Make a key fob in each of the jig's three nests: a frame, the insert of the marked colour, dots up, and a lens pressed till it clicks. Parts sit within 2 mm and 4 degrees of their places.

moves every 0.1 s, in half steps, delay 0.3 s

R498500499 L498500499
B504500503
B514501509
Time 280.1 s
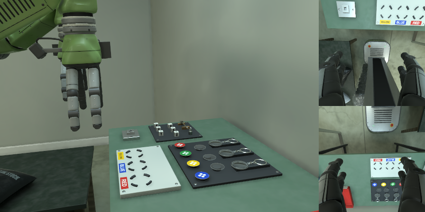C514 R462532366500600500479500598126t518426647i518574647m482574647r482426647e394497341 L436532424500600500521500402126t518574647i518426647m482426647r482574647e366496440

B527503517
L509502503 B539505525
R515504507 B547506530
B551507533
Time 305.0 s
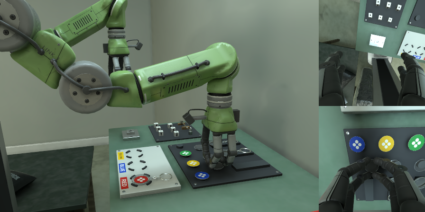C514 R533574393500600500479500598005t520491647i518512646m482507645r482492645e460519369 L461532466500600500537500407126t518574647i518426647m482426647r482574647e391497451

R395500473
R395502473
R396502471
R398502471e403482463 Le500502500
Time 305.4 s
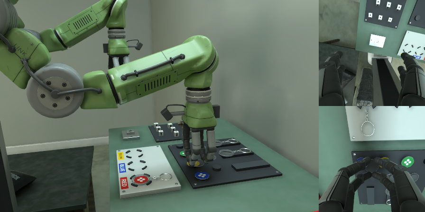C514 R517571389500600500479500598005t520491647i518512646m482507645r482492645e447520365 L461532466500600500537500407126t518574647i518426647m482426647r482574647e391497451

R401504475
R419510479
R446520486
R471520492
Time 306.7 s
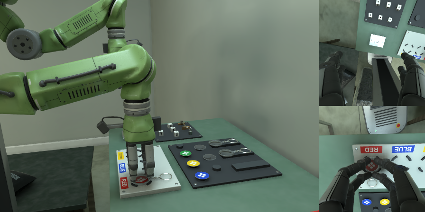C514 R484575380500600500479500598005t520491647i518512646m482507645r482492645e413516352 L461532466500600500537500407126t518574647i518426647m482426647r482574647e391497451

Rr500496500
Rt500499500r500499500
hold
hold
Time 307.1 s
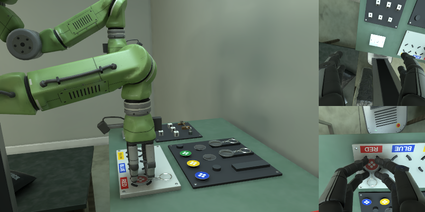C514 R485575380500600500479500598013t519485647i518515646m482514647r482485647e413516352 L461532466500600500537500407126t518574647i518426647m482426647r482574647e391497451

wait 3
R491494497t500505500i500496500m500495500r500505500
R482492496
R479494495t500505500i500496500m500495500r500505500
R479498495t500505500i500495500m500495500r500505500e482504490
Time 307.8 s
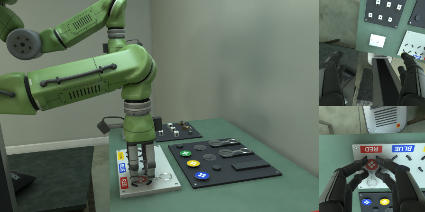C514 R484575380500600500479500598016t519484647i518516646m482516646r482484647e413516352 L461532466500600500537500407126t518574647i518426647m482426647r482574647e391497451

R486502497t500505500i500495500m500495500r500505500
R496508501t500505500i500495500m500495500r500505500
R500512500i500495500m500495500r500505500
R500514500t500502499i500497499m500497499r500503499
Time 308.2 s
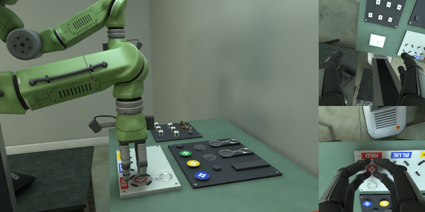C514 R480574379500600500479500598003t519491647i518510647m482509647r482491647e409516350 L461532466500600500537500407126t518574647i518426647m482426647r482574647e391497451

R500518500t500505498i500492497m500492497r500508497
R500524500i500494497m500493497r500507497
R499524497m500494498
R499528497
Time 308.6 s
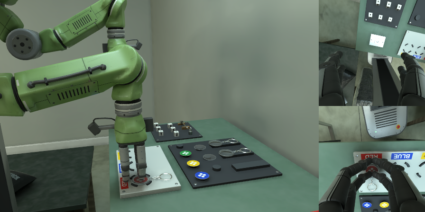C514 R480575379501600500479500598000t519494647i518507647m482507647r482493647e409516349 L461532466500600500537500407126t518574647i518426647m482426647r482574647e391497451

hold
R499528497
Rt500503498i500495498m500495499r500506499
hold
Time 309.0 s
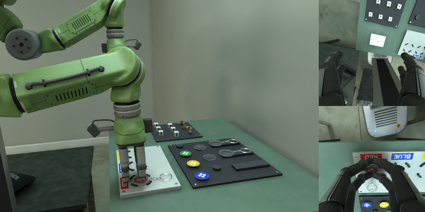C514 R480575379502600501479500598000t519495647i518507647m482506645r482493645e409516349 L460532466500600500537500407126t518574647i518426647m482426647r482574647e391497451

R501524498t500502498i500496498m500496499r500505499
R501506498t500492501i500506500m500506502r500495502
R504486499t500472502i500526502m500526503r500475503
R524466510t500463501i500538501m500539502r500461502
R547456524t500468499i500534500m500534500r500465500
R568470536i500520498
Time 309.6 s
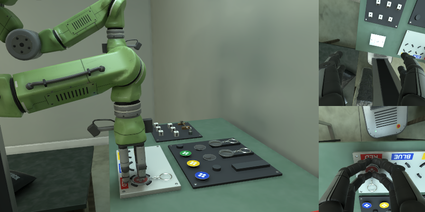C514 R480575379501600500479500598003t519490647i518510646m482508646r482492646e409517349 L461532466500600500537500407126t518574647i518426647m482426647r482574647e391498451

R584488544t500494499r500492499
R592498546i500502499
R593500544
R591498544
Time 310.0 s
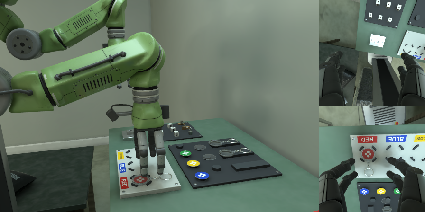C514 R492568385500600500479500598076t519454647i518546647m482545647r482454647e420518354 L461532466500600500537500407126t518574647i518426647m482426647r482574647e391497451

R591498544
R591498544
R589498543
R588500545
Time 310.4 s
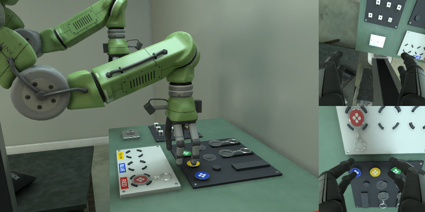C514 R512568395499600500479500598077t519453647i518547646m482547647r482454647e441520363 L461532466500600500537500407126t518574647i518426647m482426647r482574647e391497451

R588500545
R585500542
R578502537
R558506528
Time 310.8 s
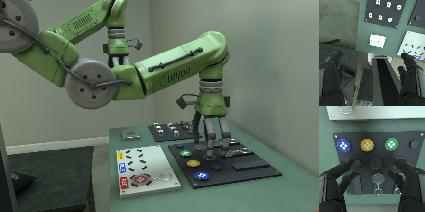C514 R532568405499600499479500598077t519453647i518547646m482547647r482454647e461518372 L461532466500600500537500407126t518574647i518426647m482426647r482574647e391497451

R538510519
R516510510
hold
hold
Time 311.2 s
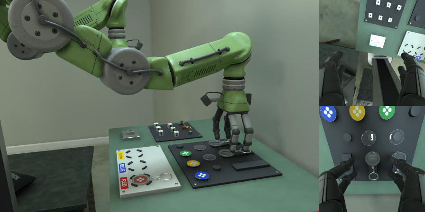C514 R547569412499600499479500598077t519453647i518547646m482547647r482454647e477513380 L462532466500600500537500407126t518574647i518426647m482426647r482574647e391497451

hold
hold
hold
R499512497t500506500i500494500m500495500r500505500
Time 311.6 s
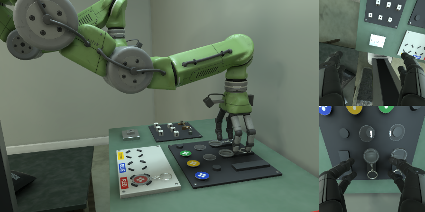C514 R549570413500600500479500598077t519453647i518547646m482547647r482454647e479513381 L461532466500600500537500407126t518574647i518426647m482426647r482574647e391497451

R497522497t500511500i500489500m500489500r500511500
R497526497t500512500i500488500m500488500r500511500
R496522499t500512500i500488500m500488500r500512500
R499514497t500512500i500488500m500488500r500512500
R498508499t500503499i500496499m500496499r500505499
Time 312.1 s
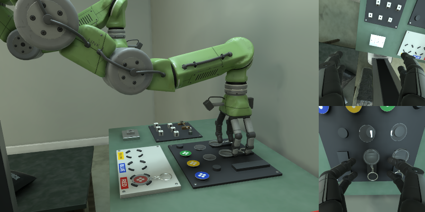C514 R549573413500600500479500598067t519459647i518542646m482542647r482458647e479514380 L461532466500600500537500407126t518574647i518426647m482426647r482574647e391497451

R498502499t500506499i500490499m500490498r500510498
Rt500506498i500491498m500491498r500509498
hold
Rt500507498i500492498m500495499r500505499
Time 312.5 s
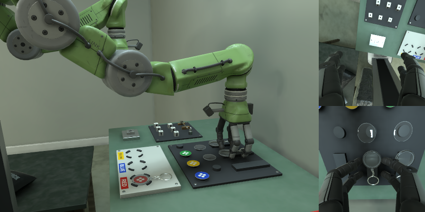C514 R549577413500600500479500598042t519472647i518530646m482529647r482471647e479514380 L461532466500600500537500407126t518574647i518426647m482426647r482574647e391497451

Rt500507499
hold
Ri500491498
hold
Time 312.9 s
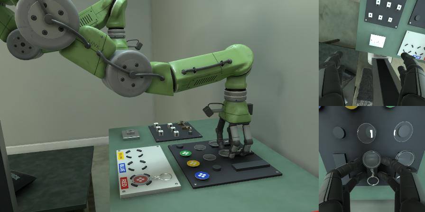C514 R548577413500600500479500598040t519472646i518528646m482521645r482480645e479515380 L461532466500600500537500407126t518574647i518426647m482426647r482574647e391497451

hold
R496498499
hold
hold
hold
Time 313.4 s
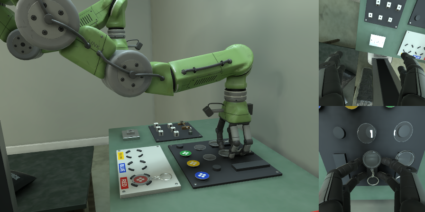C514 R548577413500600500479500598039t519473647i518528646m482520644r482481645e479515380 L461532466500600500537500407126t518574647i518426647m482426647r482574647e391497451

R496476499
R488452498
R467436493
R443434487
R419454483
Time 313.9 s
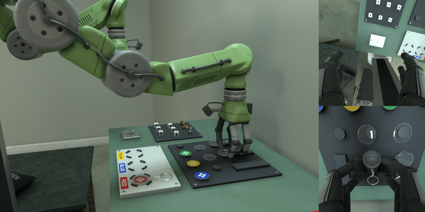C514 R548575413500600500479500598039t519473647i518528646m482520644r482481645e478514380 L461532466500600500537500407126t518574647i518426647m482426647r482574647e391497451

R401482479
R392498476
R392502476e410508459 Le502502501
R394508477499498502500
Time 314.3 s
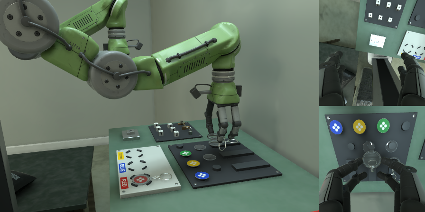C514 R537562410501600500479500598039t519473647i518528646m482520644r482481645e469515377 L461532466500600500537500407126t518574647i518426647m482426647r482574647e391497451

R396516477
R400532478
R405542480
R415546482
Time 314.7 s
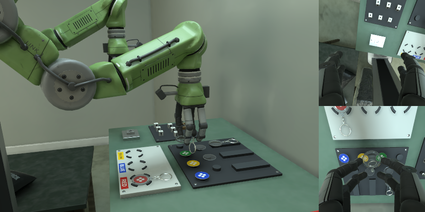C514 R517562406501600500479500598039t519473647i518528646m482520644r482481645e449518368 L461532466500600500537500407126t518574647i518426647m482426647r482574647e391497451

R427544484
R445536488
R461524491
R479512495
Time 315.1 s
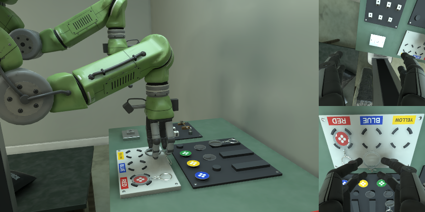C514 R494570401501600500478500598039t519473647i518528646m482520644r482481645e432521357 L461532466500600500537500407126t518574647i518426647m482426647r482574647e391497451

hold
hold
hold
hold
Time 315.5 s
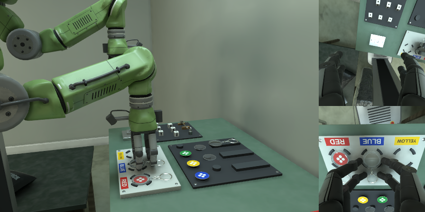C514 R485576399500600500478500598039t519473647i518528646m482520644r482481645e425522351 L461532466500600500537500407126t518574647i518426647m482426647r482574647e391497451

hold
hold
R500500500
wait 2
Rt500505499i500493499
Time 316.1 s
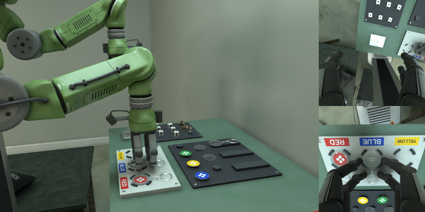C514 R485576399500600500478500598039t519473647i518528646m482520644r482481645e425522351 L461532466500600500537500407126t518574647i518426647m482426647r482574647e391497451

Rt500502500i500498500
R500498500t500499500i500501500m500501500r500499500
Rt500499500i500501500m500502500r500498500
Rt500498500i500502500m500503500r500497500
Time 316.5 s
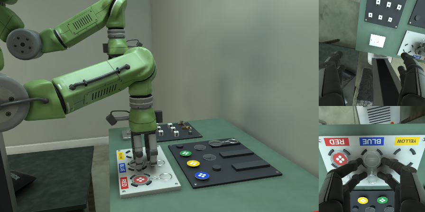C514 R485576399500600500478500598040t519473647i518528646m482520644r482481645e426522351 L461532466500600500537500407126t518574647i518426647m482426647r482574647e391497451

Rt500498500i500502500m500503500r500497500
Rt500496500i500504500m500507501r500493501
Rt500497500i500503500m500508501r500491501
Ri500501500m500508502r500492502
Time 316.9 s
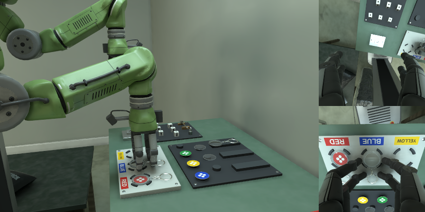C514 R485576399500600500478500598043t519471647i518530647m482521645r482479645e426522351 L461532466500600500537500407126t518574647i518426647m482426647r482574647e391497451

Rr500494501
Rm500503501
Rm500502500
hold
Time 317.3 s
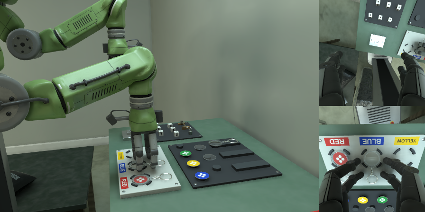C514 R485576399500600500478500598050t519468647i518533647m482529646r482471646e426522351 L461532466500600500537500407126t518574647i518426647m482426647r482574647e391497451

hold
R500482500t500505500i500495500m500495500r500505500
R505466498m500495500
R527464488t500506500i500495500m500495500
R551470475t500502500i500498500m500499500r500501500
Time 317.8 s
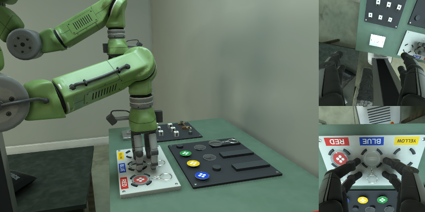C514 R485576399500600500478500598049t519468647i518533647m482532646r482468646e426522351 L461532466500600500537500407126t518574647i518426647m482426647r482574647e391497451

R570484467t500505499i500493499m500493499r500507499
R580496464t500501500i500498500m500498500r500502500
R585500461498502499500t500503499i500496499m500496499r500503499
R585500461t500499500i500501500m500501500r500499500
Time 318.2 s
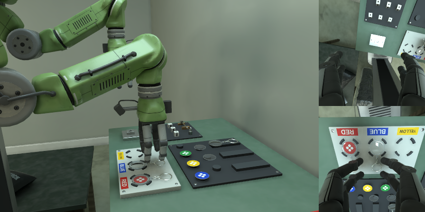C514 R493569396500600500478499598038t519473647i518528647m482527646r482472646e428520355 L461532466500600500537500407126t518574647i518426647m482426647r482574647e391497451

R580502464
R570504467r500499501
R551508475m500501501
R533510484
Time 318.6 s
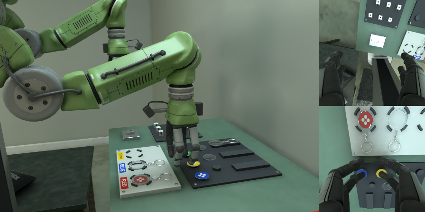C514 R511569387499600500479500598033t519476646i518524646m482524646r482476646e439520362 L461532466500600500537500407126t518574647i518426647m482426647r482574647e391497451

R515506493
hold
R498500499
hold
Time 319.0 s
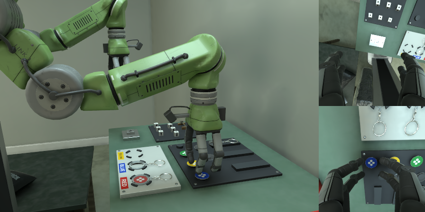C514 R522571383499600500479500598034t519475646i518525646m482526647r482475647e448520364 L461532466500600500537500407126t518574647i518426647m482426647r482574647e391497451

R498500499t500502501i500498501m500497500r500503500
R496510501t500504501i500496501m500494500r500505500
R494520500t500505500r500505500
R496522499t500506500i500494500m500494500r500505500
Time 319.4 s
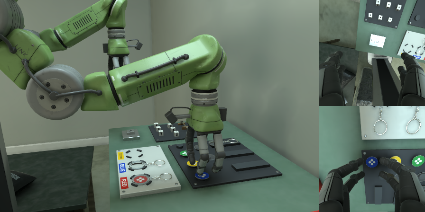C514 R522571383500600500479500598035t519475646i518525646m482525647r482475647e448521364 L461532466500600500537500407126t518574647i518426647m482426647r482574647e391497451

R498518499t500506500i500494500m500494500r500505500
R498512499t500506500i500494500m500494500r500505500
R498506499t500506500i500494500m500494500r500505500
R498502499t500506500i500494500m500494500r500505500
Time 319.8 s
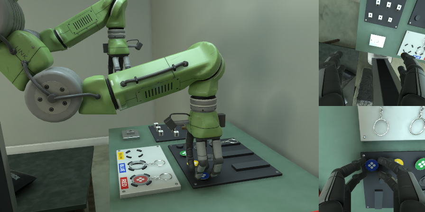C514 R522575383500600500479500598023t519481647i518520647m482519647r482481647e447522364 L461532466500600500537500407126t518574647i518426647m482426647r482574647e391497451

Rt500505500i500494500m500495500r500505500
Rt500502499i500498499m500498499r500501499
Rt500506498i500492497m500492497r500507498
Rt500507497i500491496m500491496r500508497
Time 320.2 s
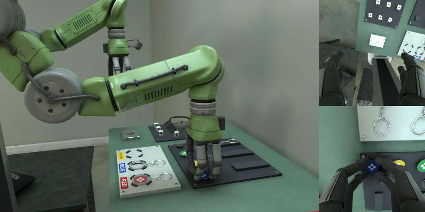C514 R521576383500600500479500598010t519488647i518514647m482513647r482486647e447522364 L461532466500600500537500407126t518574647i518426647m482426647r482574647e391497451

hold
hold
R496482501
R486466504
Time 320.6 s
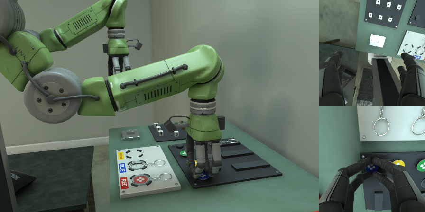C514 R521576383500600500479500598000t519492646i518509645m482508645r482490646e447522364 L461532466500600500537500407126t518574647i518426647m482426647r482574647e391497451

R459472516500496500500i500495498
R430486527500490500500
R413496532502488501500
R408500534502488501500
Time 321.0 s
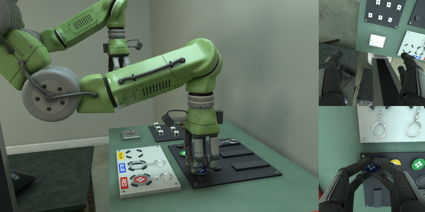C514 R519572383500600500479500598000t519492646i518509645m482508645r482490646e446521364 L461532466500600500537500407126t518574647i518426647m482426647r482574647e391497451

R406502535500488500500
R407502536499488502500
R415502532501488503500
R425506527501490503500
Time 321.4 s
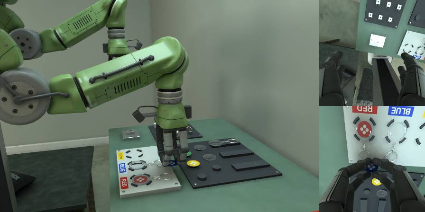C514 R501571391501600500470500595000t519492646i518509645m482508645r482490646e433521360 L461532466500600500537500407126t518574647i518426647m482426647r482574647e391497451

R445514519502494501500
R466522512
R485516507
hold
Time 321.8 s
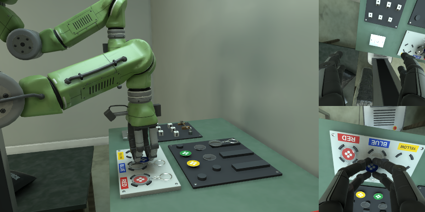C514 R483572397500600499462501593000t519492646i518509646m482508645r482490646e424520351 L461532466500600500537500407126t518574647i518426647m482426647r482574647e391497451

hold
hold
Rm500495499
Rt499501499i500497499m500497499r500503499
